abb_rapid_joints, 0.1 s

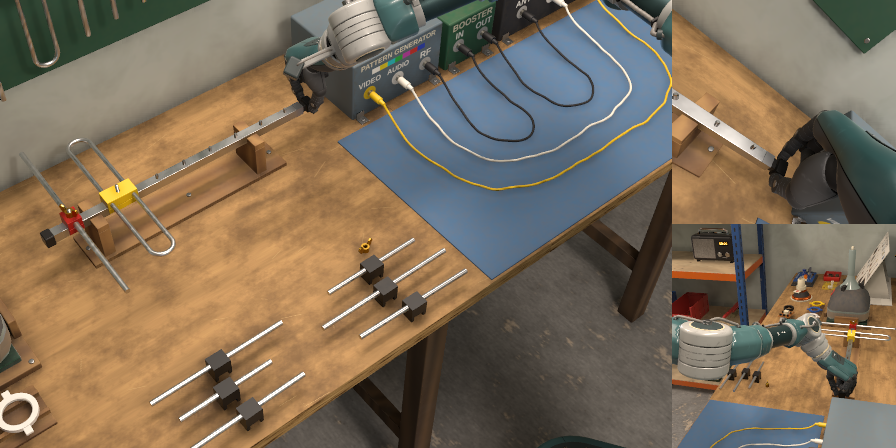R joints 87 50 -104 83 51 -64 82, 661 -310 71, 1 -1 -100, 83 -56 1, 5, tips 15 33 124, 16 62 125, 6 45 62, -10 43 56, -22 41 51. Torso joints 616. Base. Camera 281 762 1086, 19 -63 -76, -96 -30 0
MoveAbsJ [87.0,49.6,-103.6,82.9,50.7,-64.0,82.4], vmax, fine, tool0;
g_MoveTo 5.3;
Set_thumb [15.3,33.4,124.0];
Set_index [15.7,62.4,125.1];
Set_middle [6.5,45.0,62.4];
Set_ring [-10.0,43.4,55.5];
Set_little [-21.9,41.4,51.0];
Set_torso [615.6];
Set_base [0.0,0.0,0.0];

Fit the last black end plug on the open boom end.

MoveAbsJ [86.9,49.1,-103.5,82.6,50.7,-64.1,82.6], vmax, fine, tool0;
g_MoveTo 0.0;
Set_thumb [16.7,45.9,120.1];
Set_index [17.5,51.0,121.4];
Set_middle [6.5,45.0,62.3];
Set_ring [-10.2,43.7,55.3];
Set_little [-21.2,40.6,51.2];
